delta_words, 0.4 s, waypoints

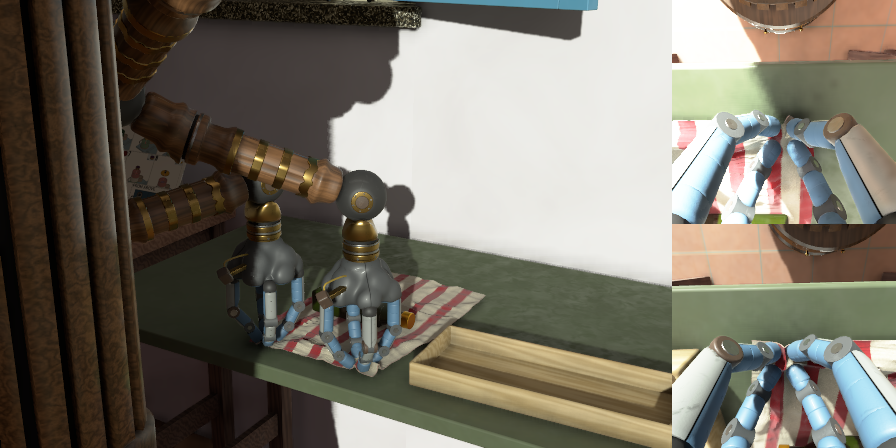R 38 656 1304, 0 100 0, -21 0 98, 16, tips 0 -18 178, 19 0 178, 0 17 179, -17 -1 179. L -127 656 1404, 0 100 0, -98 0 -21, 17, tips 0 18 179, 20 1 179, -1 -19 179, -18 1 179. Base. Camera 675, 0 31 95, 100 1 0

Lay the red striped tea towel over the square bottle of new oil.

R left 1 down 4 tipaway 0 close 16t500507500i493500500m500491499r506500500 L down 3 tipaway 0 close 11t500494500i497499500m501506499r507500499 B500500500
